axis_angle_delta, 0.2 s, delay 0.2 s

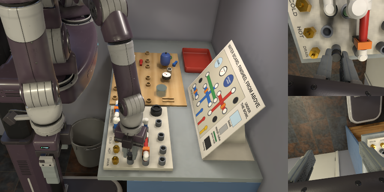R 94 -382 247, 0 0 -100, 0 100 0, 94. L 272 -206 63, 0 1 -100, 96 -28 -1, 20. Base. Camera 278 -832 828, 4 77 -63, 100 -2 4

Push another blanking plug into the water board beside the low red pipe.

right position: 0.0 0.0 0.0; rotation: -1.00 -0.05 -0.07 0.1
left position: 0.0 0.0 -1.1; rotation: -0.70 -0.70 -0.12 0.1; gripper: 0.1
base: 0.0 0.0 0.0
